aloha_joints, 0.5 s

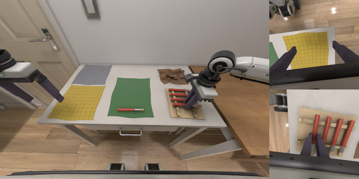R joints 98 62 -103 113 -89 83 -35, 417 -286 842, 1 0 -100, 100 -7 1, 15. L joints -17 116 17 112 113 -79 28, 380 394 942, 0 0 -100, 0 100 0, 128. Torso joints 294. Base. Head 0 48. Camera 149 0 1261, 67 0 -74, 0 -100 0
[-0.294, 2.027, 0.298, 1.961, 1.968, -1.387, 0.488, 1.00, 1.703, 1.078, -1.789, 1.978, -1.559, 1.451, -0.607, 0.12, 0.294, 0.000, 0.000, 0.000, 0.002, 0.839]

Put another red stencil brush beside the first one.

[-0.290, 2.029, 0.300, 1.959, 1.973, -1.392, 0.487, 1.00, 1.771, 0.938, -1.794, 1.978, -1.483, 1.464, -0.480, 0.07, 0.291, 0.000, 0.000, 0.000, 0.003, 0.839]
